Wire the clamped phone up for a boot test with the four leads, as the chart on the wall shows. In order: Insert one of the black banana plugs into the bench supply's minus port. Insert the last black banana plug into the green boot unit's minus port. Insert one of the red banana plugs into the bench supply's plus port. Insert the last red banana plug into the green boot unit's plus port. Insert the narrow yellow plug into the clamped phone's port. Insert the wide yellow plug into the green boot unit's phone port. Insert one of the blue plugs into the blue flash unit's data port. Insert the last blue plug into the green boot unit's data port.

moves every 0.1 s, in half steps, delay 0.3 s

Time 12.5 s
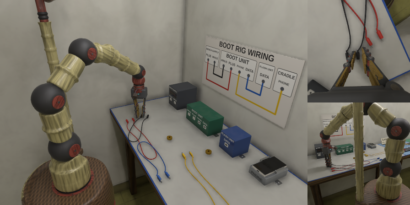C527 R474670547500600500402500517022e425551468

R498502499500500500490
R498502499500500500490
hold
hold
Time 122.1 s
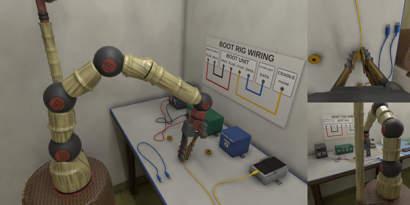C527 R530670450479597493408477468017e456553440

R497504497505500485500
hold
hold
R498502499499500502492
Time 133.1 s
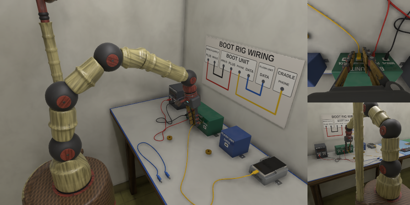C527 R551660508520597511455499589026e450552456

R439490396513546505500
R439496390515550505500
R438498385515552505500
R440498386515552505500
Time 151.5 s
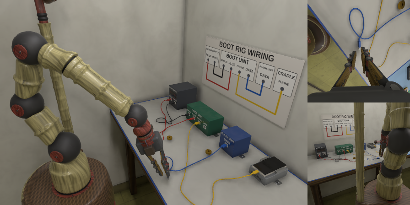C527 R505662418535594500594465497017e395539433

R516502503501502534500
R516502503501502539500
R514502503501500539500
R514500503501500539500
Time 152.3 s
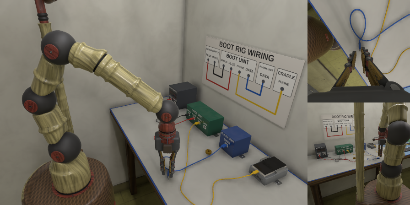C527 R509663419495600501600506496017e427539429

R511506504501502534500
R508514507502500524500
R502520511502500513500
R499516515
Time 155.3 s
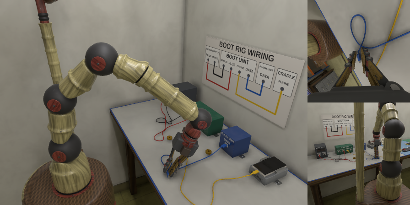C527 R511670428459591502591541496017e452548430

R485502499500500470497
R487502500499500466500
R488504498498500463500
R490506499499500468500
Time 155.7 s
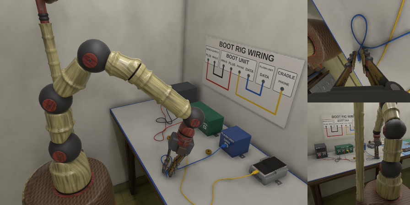C527 R509670428471596502596529496017e440543430

R492506499498500474500
R494506500499500485500
R494504498
R496504499500500500486
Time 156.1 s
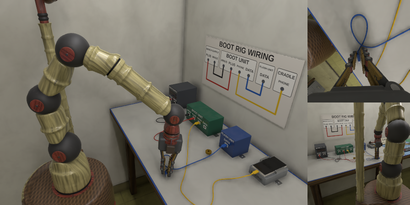C527 R508671428493600501600507496014e428540431

hold
hold
hold
hold
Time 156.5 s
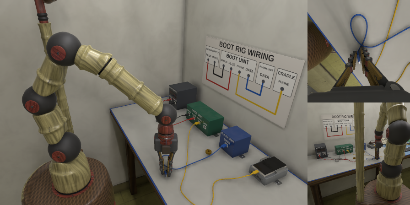C527 R508671428501600501600499495014e423539431

hold
hold
hold
hold
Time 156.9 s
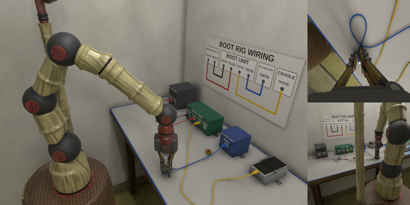C527 R508671428501600501600499495008e423539431

hold
hold
hold
R494498498
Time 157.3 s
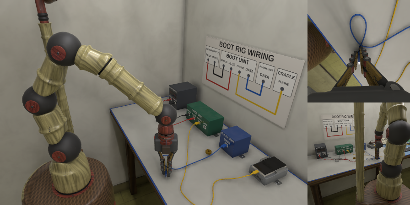C527 R508671428501600501600499495007e423539431

R496496494
R498494489
R500492483
R500492477
R498496476
R498500482
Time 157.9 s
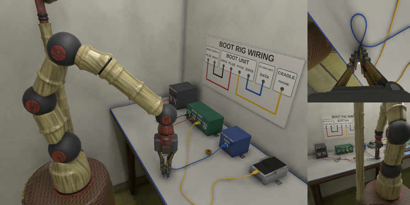C527 R507671427500600501600500495007e423539431

R499502491498500499510
R499502496
hold
hold
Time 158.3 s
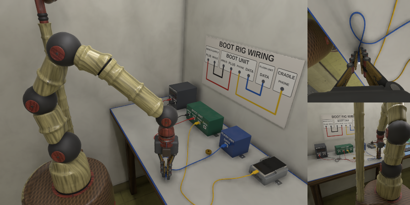C527 R507671423500600501600500495007e423539430

hold
hold
R498494499
R498488499
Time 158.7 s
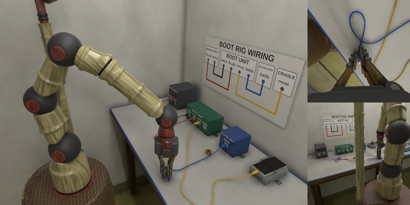C527 R508671423500600500600500495012e424539430

R497482497
R497474497501500498500
R496472499500500494500
R494480500500500483500
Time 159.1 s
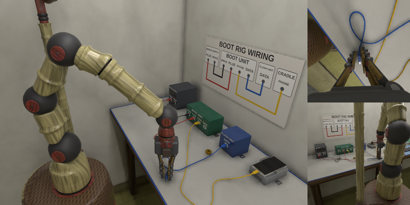C527 R508670423500600500600500495017e422539430

R489492500498500474500
R485498499499500468500
R486500497499500466500
R486500497499500466500
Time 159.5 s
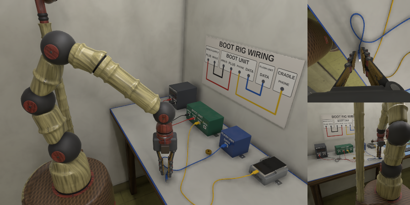C527 R507666423508600500600492495017e413538431

R488502498499500468500
R492502499498500474500
R494502500499500485500
hold
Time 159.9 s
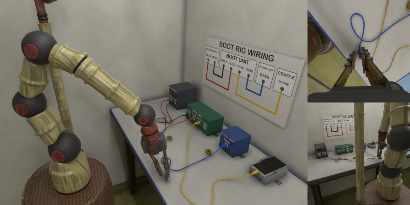C527 R504666423531595499595469495017e398539432

hold
hold
hold
R497500497502492501500
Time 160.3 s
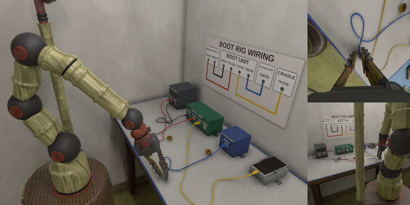C527 R504667423540591498591460496017e394539433

R500500494503486499500
R501502492501484498500
R501500492500484500500
hold
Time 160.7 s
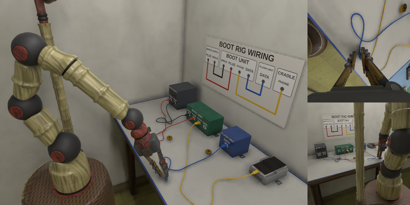C527 R504667423540592500592460499017e394540433

hold
hold
R501500496500496500500
R502502494501492498500
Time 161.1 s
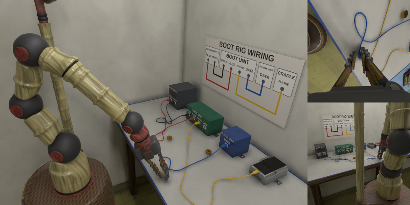C527 R504668421540592504591460506017e395540433

R502504494
R499506497500498500500
hold
hold
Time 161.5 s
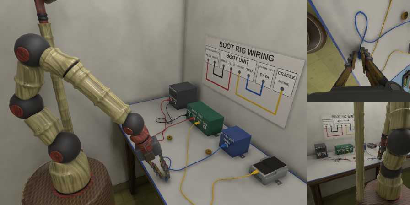C527 R505669421540591505591459510017e396541433

R500504500
R504504501
R506504500
R504504499
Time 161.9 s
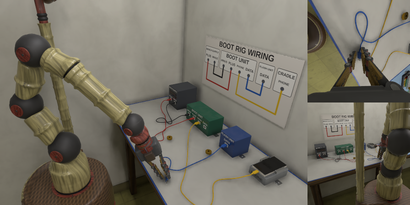C527 R505669421541591505591459510017e397541433

R504504501
R504504501499500502500
R504504501499500510500
R508502501498500518500
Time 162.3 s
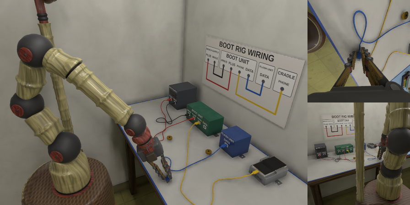C527 R507670421540591505591459510017e399541433

R511504500497500527500
R511504500498500531496
R511504500496500535500
R508504501496500535500
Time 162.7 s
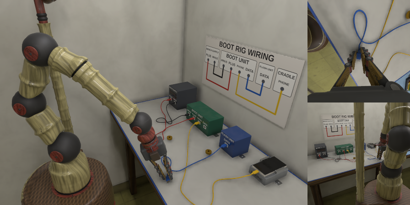C527 R508670421532595504594468510017e404540432

R506504500496500528500
R503504499498500523492
R501504498500500513492
R498502499501500503492
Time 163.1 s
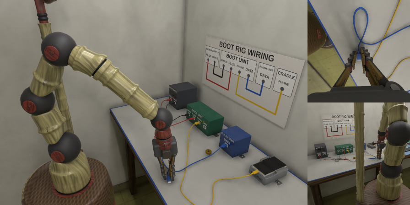C527 R510671421507600501599493511016e419539430

R498502499501500498500
hold
hold
R498492499
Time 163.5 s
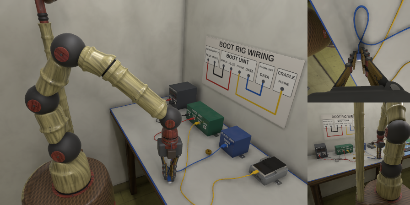C527 R510671422500600500599500511015e426540430

R497480501
R497456509501498498500
R495436520501496498500
R494432536500486500500
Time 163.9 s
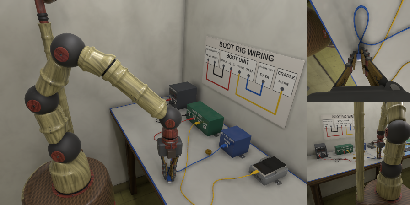C527 R510670422499600500599501511015e426540430

R497440550500472500500
R502458562497458501500
R504474567498446499500
R507484570500440500500
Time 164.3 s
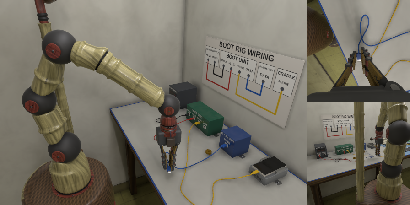C527 R510658429500600500598500521015e418537431

R511486572501438498500
R515488571501440498500
R520490570501440498500
R528492571501438498500
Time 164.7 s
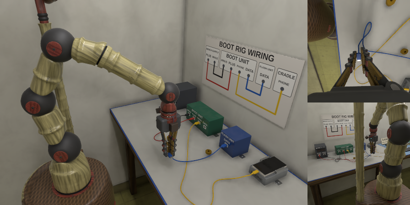C527 R511654441501600498585500553015e418537433

R534492573501438498500
R536496572501440498500
R541496571501440496500
R547500571501438496500
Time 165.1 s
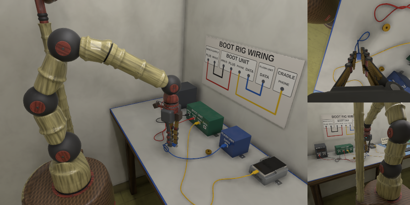C527 R517653458503600498549501587015e424537437

R551500573501438496500
R557504573501440496500
R562504572503440497500
R567508568503442497500
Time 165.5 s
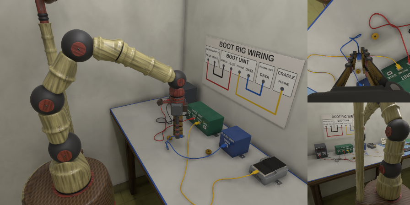C527 R527653473505600499508501600015e434540443

R569512564503448497500
R566522553501464496500
R561528543501478496500
R553526529503490497500
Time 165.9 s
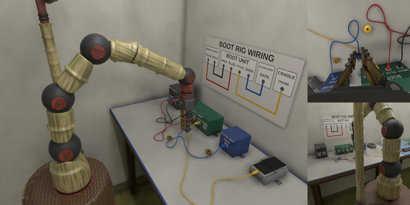C527 R539655487505600502472500596015e443544448

R544518520
R530508511
R517500506
R508494503
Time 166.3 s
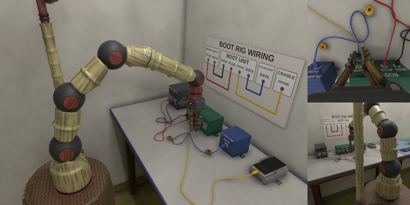C527 R552661496506600504458499591015e458552455

hold
hold
hold
hold
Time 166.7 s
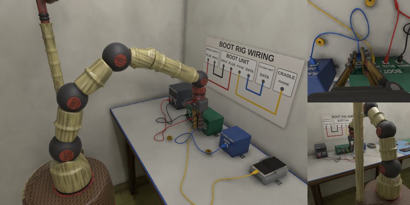C527 R555661497506600504458499591015e460553456

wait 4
R501496498
R504496499500498500500
R506496500
R508498503
R508496503
R508496503
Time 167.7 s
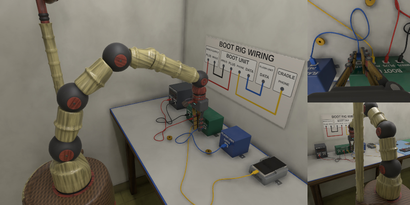C527 R556661497506600504458499591015e460554456

R506496502
R506496502
hold
hold
